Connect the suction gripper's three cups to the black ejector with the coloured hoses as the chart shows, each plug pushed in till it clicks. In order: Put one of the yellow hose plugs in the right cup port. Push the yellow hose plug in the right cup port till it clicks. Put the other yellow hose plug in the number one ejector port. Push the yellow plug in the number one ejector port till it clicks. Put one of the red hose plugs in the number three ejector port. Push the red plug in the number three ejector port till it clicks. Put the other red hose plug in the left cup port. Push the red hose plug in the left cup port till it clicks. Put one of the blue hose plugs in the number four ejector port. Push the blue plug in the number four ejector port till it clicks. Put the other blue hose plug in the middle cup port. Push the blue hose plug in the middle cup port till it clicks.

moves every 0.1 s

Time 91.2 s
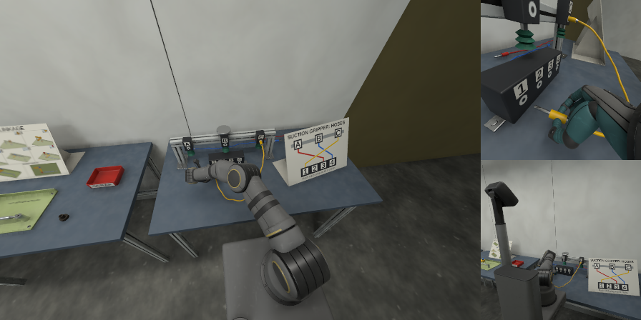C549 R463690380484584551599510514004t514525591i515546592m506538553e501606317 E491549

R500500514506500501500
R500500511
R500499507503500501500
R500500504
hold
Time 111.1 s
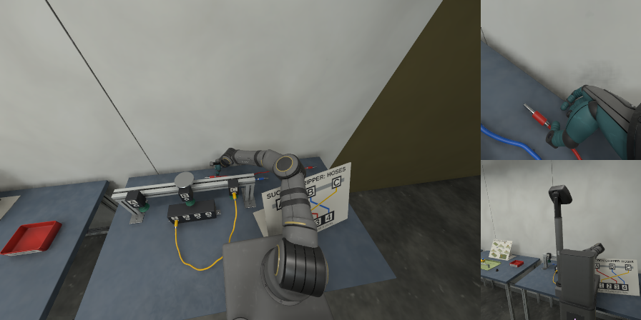C549 R462689384469591473476520595015t514520591i514559592m505537562e537608325 E491549

R484523491500499500500
R488520494
R494515496
R497510498
R499505498
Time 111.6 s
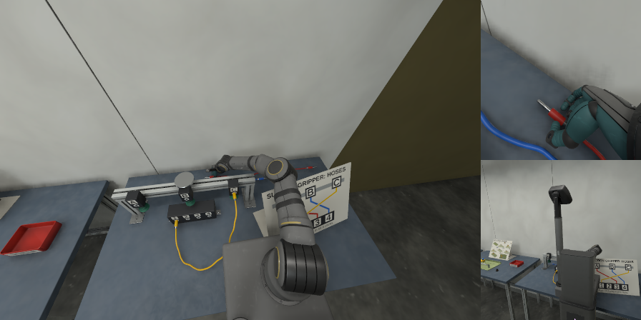C549 R457698382469591473476520595014t514520591i514558591m505537562e532612325 E491549

hold
hold
hold
R500501498t500505500i500496501
R500500499
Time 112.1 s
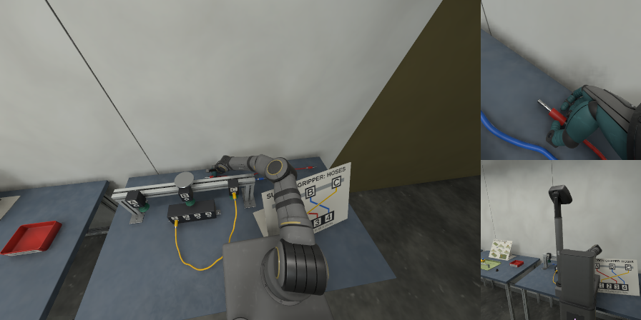C549 R456698382469591474476519595011t514522591i514556591m505537562e532612326 E491549

R500500499i500496501
Ri500496501
Rt500502500i500496501
Ri500495500
R500499499t501503500i501495500
